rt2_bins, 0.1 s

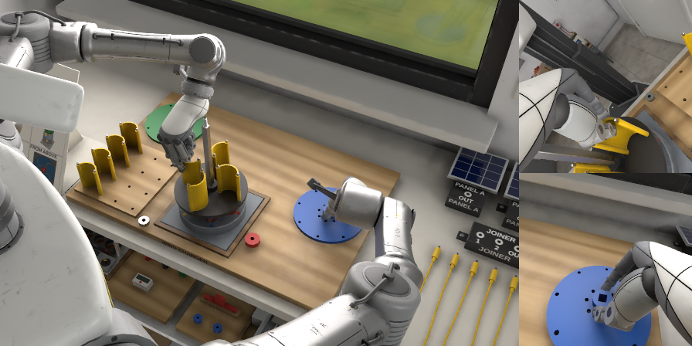R 707 162 42, -13 40 -91, 95 32 0, 13, tips 15 29 134, 16 69 135, 7 47 70, -11 45 61. L 465 366 165, -1 -21 -98, 96 27 -6, 0, tips 17 -42 135, 17 -59 136, 7 -48 68, -11 -47 60. Camera 39 -471 1086, 42 56 -72, 80 -60 0

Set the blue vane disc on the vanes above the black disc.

0 128 128 128 128 128 128 255 128 128 128 128 128 128 128 129 127 128 128 128 128 128 128 128 128 128 254 128 129 128 128 127 128 128 128 128 128 128 128
